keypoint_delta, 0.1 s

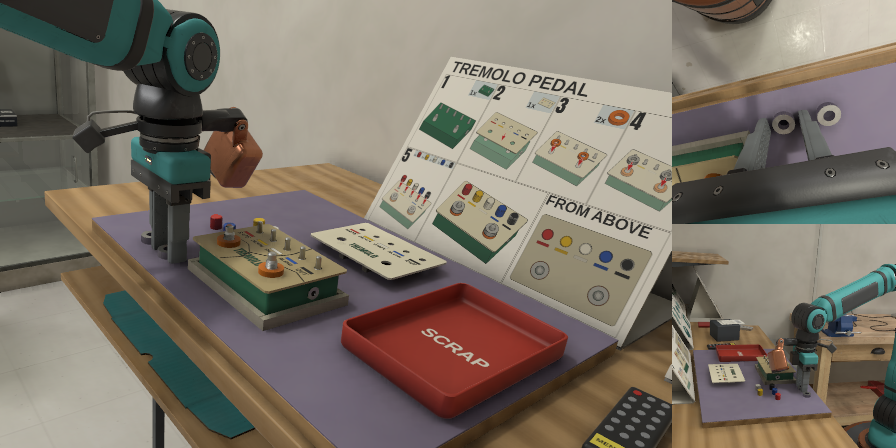R -170 281 642, 0 100 0, -64 0 77, 35. Camera 312, 4 34 94, 99 -11 0

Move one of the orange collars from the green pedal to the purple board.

R501491499499501501500500502
